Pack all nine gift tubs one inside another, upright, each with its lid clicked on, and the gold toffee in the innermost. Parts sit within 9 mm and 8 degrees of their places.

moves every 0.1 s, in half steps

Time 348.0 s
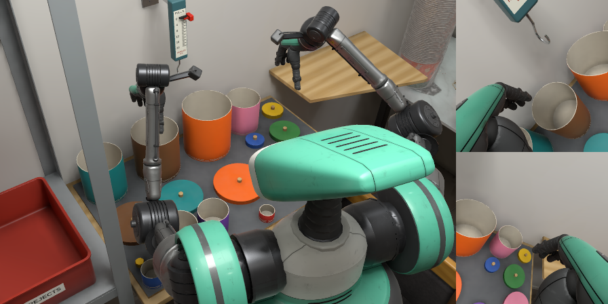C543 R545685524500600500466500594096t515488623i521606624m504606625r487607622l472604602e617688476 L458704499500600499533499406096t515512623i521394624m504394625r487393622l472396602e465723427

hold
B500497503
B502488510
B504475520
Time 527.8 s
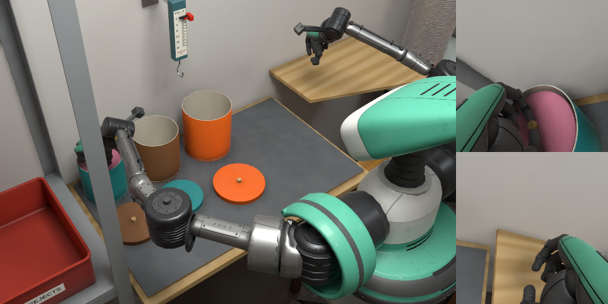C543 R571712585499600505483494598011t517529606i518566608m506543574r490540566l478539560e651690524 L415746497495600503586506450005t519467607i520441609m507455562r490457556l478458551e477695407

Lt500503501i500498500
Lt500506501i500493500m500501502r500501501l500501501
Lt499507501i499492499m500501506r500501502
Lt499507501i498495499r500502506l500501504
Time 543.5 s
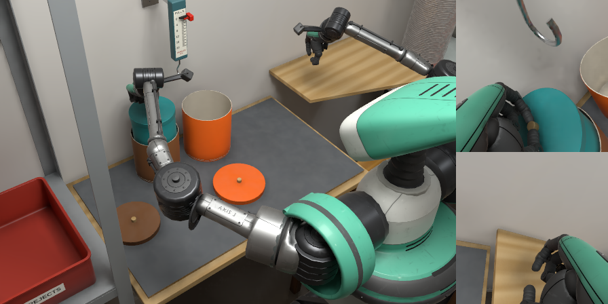C543 R570712585499600505483494598011t517529606i518566608m506543574r490540566l478539560e651690524 L451721523498600505534505406002t518466606i518443608m507455563r490457556l478458551e481689418

L504568499
L504554499e498520494
L504540499e500512494
L502532499
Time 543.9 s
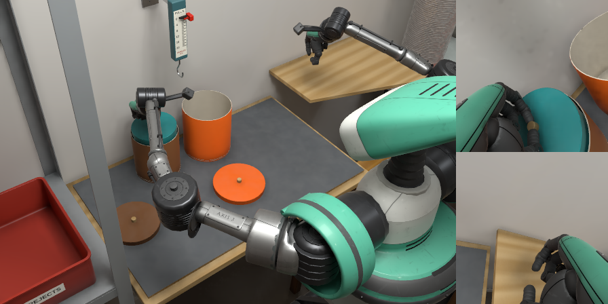C543 R570712585499600505483494598011t517529606i518566608m506543574r490540566l478539560e651690524 L451734524498600505534505406002t518466606i518443608m507455563r490457556l478458551e480694416

L499528498
L499528498
L499520498
L501516497t501491495i502509495
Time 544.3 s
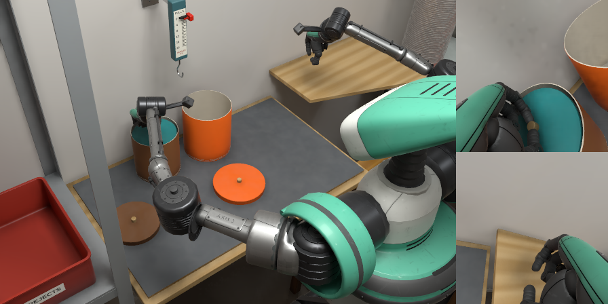C543 R570712585499600505483494598011t517529606i518566608m506543574r490540566l478539560e651690524 L451741523498600505534505406002t518466606i518443608m507455563r490457556l478458551e480696416

L502506499t500497498i500503498
L499504498t500501500i500499500
Lt500502500
Lt500503500i500498500
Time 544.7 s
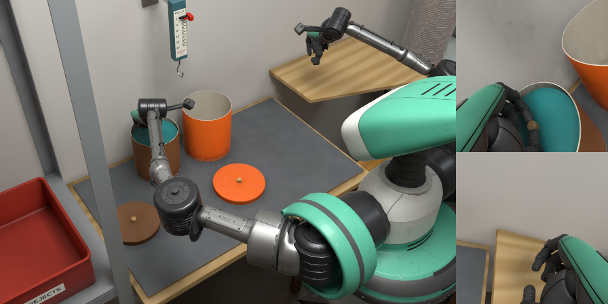C543 R571712585499600505483494598011t517529606i518566608m506543574r490540566l478539560e651690524 L451742523498600505534506406004t518467606i518441609m507455563r490457556l478458551e481697416

Lt500503500i500498500
Lt499506502i499492500m500501502r500501501l500501501
Lt499506501i499491500m500501505r500501502
Lt499506501i499494499m500502507r500502506l500501504
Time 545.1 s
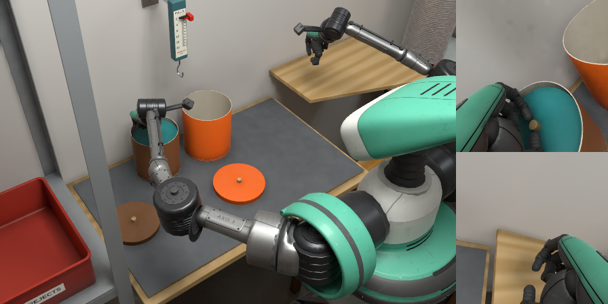C543 R571712585499600505483494598011t517529606i518566608m506543574r490540566l478539560e651690524 L451742523498600505534505406011t518472607i518435608m507456565r490458557l478459551e481697416

Lt499505500i499499499m499501507r500501504l501503505
L502500499i500501500m499500506r500501507l501502506
L500492500l501500503
L500482500i500501500m500500503r500501504l500499503
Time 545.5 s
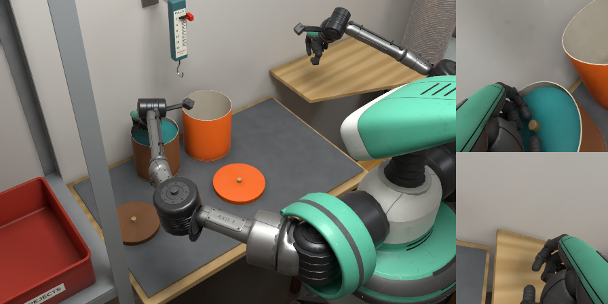C543 R571712585499600505483494598011t517529606i518566608m506543574r490540566l478539560e651690524 L451741523498600505534505406016t517476606i517433608m506457573r490459564l478461557e481697416

L500472500t500498500r500500502l501500502
L502472499t501496500m500500501l500500502
L500480500
L500492500
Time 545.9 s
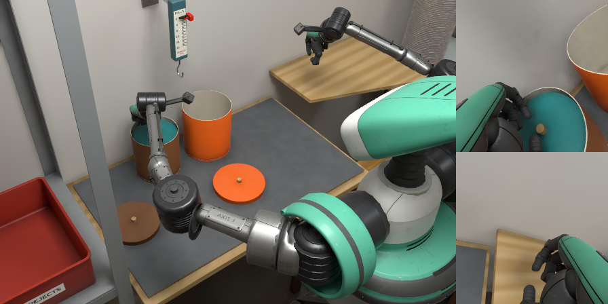C543 R571712585499600505483494598011t517529606i518566608m506543574r490540566l478539560e651690524 L451736523498600505534505406013t517473606i517434608m506457574r490460566l478461559e480695416

hold
Lt500499500
L500496500
L502482499
L502466495500498500500
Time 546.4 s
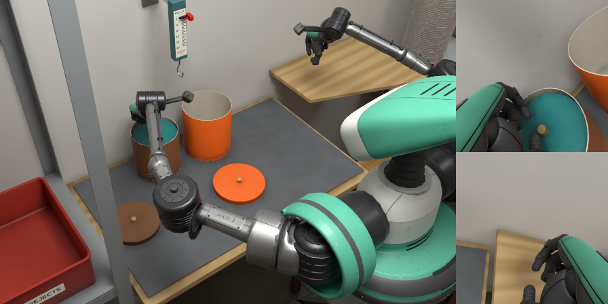C543 R571712585499600505483494598011t517529606i518566608m506543574r490540566l478539560e651690524 L451735523498600505534505406011t517471606i517434608m506457574r490460566l478461560e480695417

L509456471500492500500
L517458445500484500500e474476439
L521486416500476500500
L523516398499470498500
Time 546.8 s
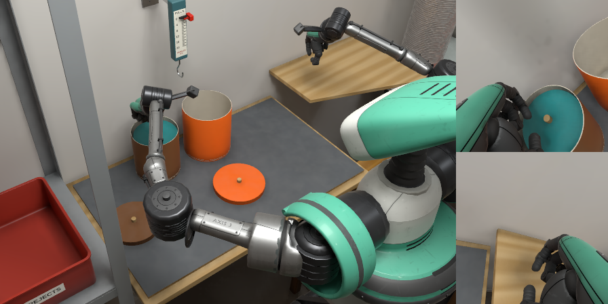C543 R571712585499600505483495598011t517529606i518566608m506543574r490540566l478539560e651690524 L454728514497600505544506410011t517471606i517434608m506457574r490460566l478461560e476691405

L516536390499464498500
L504540392497462499500
L489542398497462499500
L479542404497462499500
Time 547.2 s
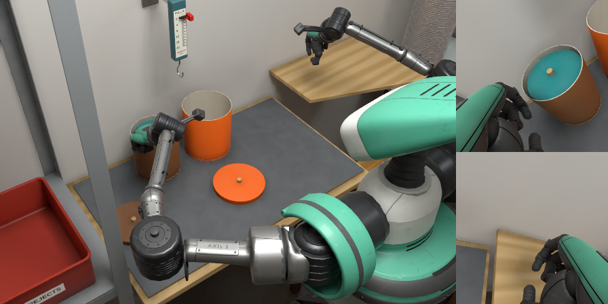C543 R571712585499600505483494598011t517529606i518566608m506543574r490540566l478539560e651690524 L454736492496600505566506425011t517471606i517434608m506457574r490460566l478461560e473693385

L465542406497460499500
L454542412497460499500e506502440
L450556420499462498500e507500453
L453574434499464498500e506508468
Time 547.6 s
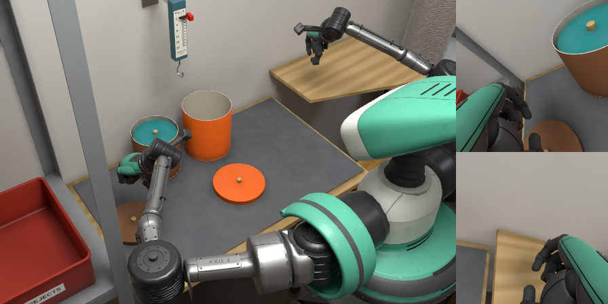C543 R571712585499600505483494598011t517529606i518566608m506543574r490540566l478539560e651690524 L446745474495600503584506446011t517471606i517434608m506457574r490460566l478461560e474694373

L466590453497468499500
L479592471498474501500
L491578486500482500500
L496556495500488500500
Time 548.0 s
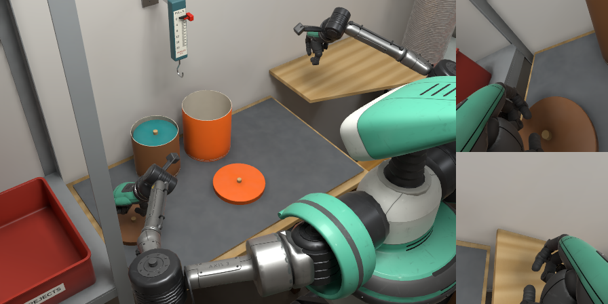C543 R571712585499600505483494598011t517529606i518566608m506543574r490540566l478539560e651690524 L440763466496600502593505463011t517471606i517434608m506457574r490460566l478461560e475699372

L499528498
hold
L502500499
hold
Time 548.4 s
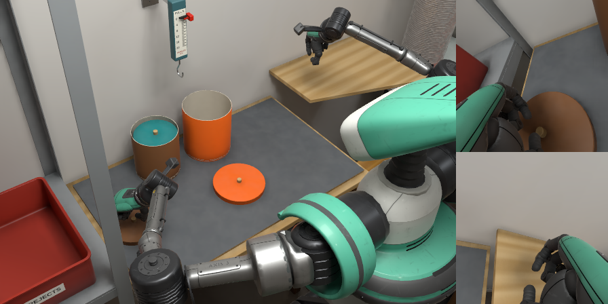C543 R571712585499600505483494598011t517529606i518566608m506543574r490540566l478539560e651690524 L440767466495600502594505466011t517471606i517434608m506457574r490460566l478461560e475700373

L500502500
L502510499
L501520497
L501522497
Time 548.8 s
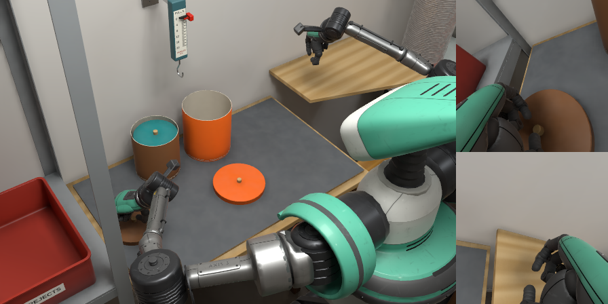C543 R571712585499600505483494598011t517529606i518566608m506543574r490540566l478539560e651690524 L441769466495600502594505466011t517471606i517434608m506457574r490460566l478461560e475701374

L500520500
L502518499
L502514499
L500506500
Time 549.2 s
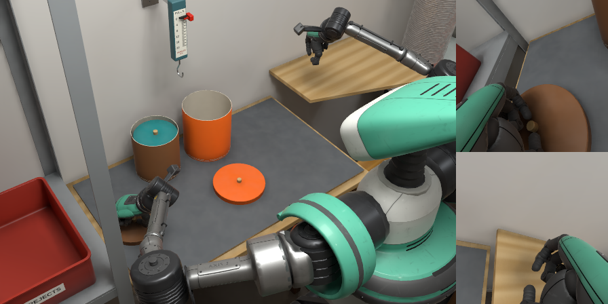C543 R571712585499600505483494598011t517529606i518566608m506543574r490540566l478539560e651690524 L441773466495600502594505465011t517471606i517434608m506457574r490460566l478461560e475702374

hold
hold
Lt500498501i500503500
Lt500496500i500505500
hold
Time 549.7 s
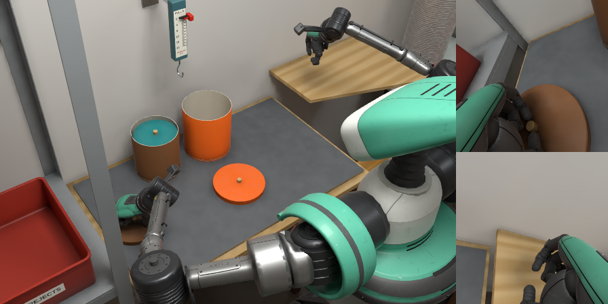C543 R571712585499600505483494598011t517529606i518566608m506543574r490540566l478539560e651690524 L441773466495600502594505465009t517470606i518436608m506457574r490460566l478461560e475702374

Li501505500
Li501505500
Lt501498501i501505500
Lt500498501i500505500
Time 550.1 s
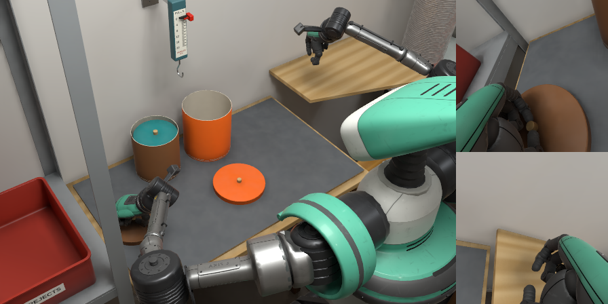C543 R571712585499600505483494598011t517529606i518566608m506543574r490540566l478539560e651690524 L441773466495600502594505465003t517467606i519441608m506457574r490460566l478461560e475702374

Lt501499500i500502499
Lt501494497i501507496m500500498r500500498l501500498
Lt502488493i503512492m500500497r500500497
L500500500t502487493i503513492m500500497l501500497
L501488502t501486493i501514492m500500497r500500497
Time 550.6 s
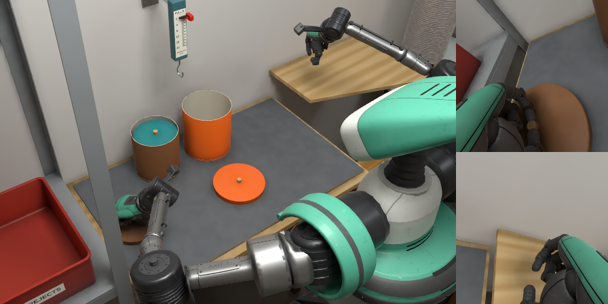C543 R571712585499600505483494598011t517529606i518566608m506543574r490540566l478539560e651690524 L441773466495600502594505466002t519466605i522442608m506457571r490460564l479461557e475702374

L501470502500502500500m500500497r500500497l501500498
L503446503500506500500m500500497l501500498
L510430505500512500500m500500497r500500497l500500498
L521416512500516500500
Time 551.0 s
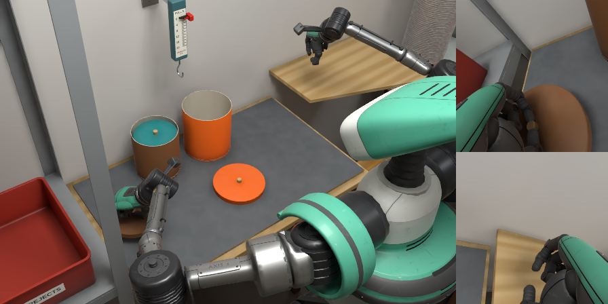C543 R571712585499600505483494598011t517529606i518566608m506543574r490540566l478539560e651690524 L442764467496600502592505462001t517466606i521442608m506457568r490460561l479460555e475699372

L533406520500520500500i501514491m500500497r500499497l500500498e499470490
L547410530500526500500e497470499
L558418537500528500500m500500497r500499498l500499498
L565428545500530500500
